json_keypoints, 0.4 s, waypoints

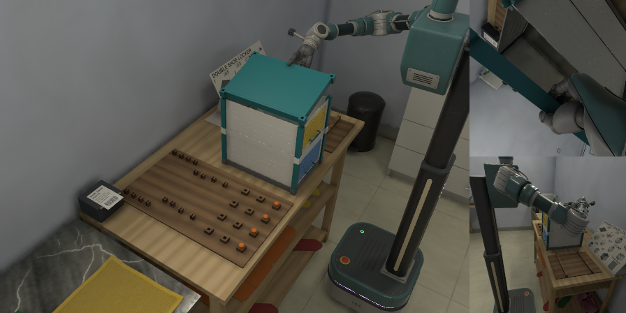R 505 145 1202, -7 96 26, 5 26 -96, 2, tips 16 42 123, 22 60 125, 3 58 125, -9 38 59, -21 37 55. Base. Camera -172 1510 2010, 43 -63 -64, -83 -56 0
{"arm": {"points": [513.1, 29.7, 1171.3, 504.1, 142.5, 1212.7, 505.1, 148.2, 1191.8], "thumb": [16.5, 42.3, 123.4], "index": [21.9, 59.6, 125.1], "middle": [2.5, 58.3, 125.5], "ring": [-9.3, 37.7, 59.3], "little": [-20.7, 37.4, 54.6]}, "base": [0.0, 0.0, 0.000]}

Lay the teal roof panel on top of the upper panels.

{"arm": {"points": [513.2, 27.0, 1131.1, 504.1, 135.7, 1181.9, 505.1, 142.7, 1163.2], "thumb": [20.1, 72.9, 107.0], "index": [20.8, 47.0, 121.2], "middle": [4.4, 44.0, 119.5], "ring": [-9.5, 37.8, 58.8], "little": [-20.3, 37.3, 54.6]}, "base": [0.0, 0.1, 0.000]}
